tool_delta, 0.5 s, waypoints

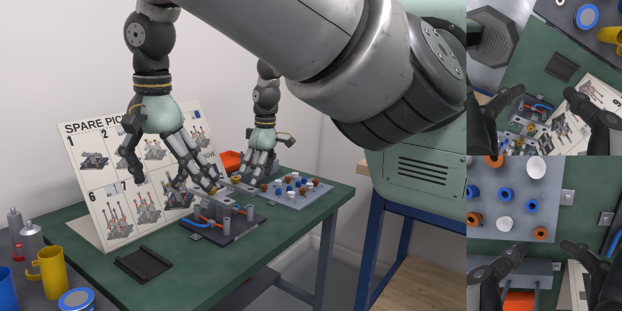R 92 398 971, 0 100 0, -54 0 -84, 42, tips 0 -32 145, 23 102 130, 0 29 146, -23 102 130. L -127 241 567, -1 100 1, -96 -1 26, 50, tips 0 35 145, 23 -99 133, 0 -33 147, -23 -96 135. Base. Camera 463, 1 33 94, 100 -2 0

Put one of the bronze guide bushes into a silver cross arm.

R504497513500500500489t500507500i500502499m500493500r500502499 L500500500500500500501t500500500i500495495m500499500r500496496 B500500500
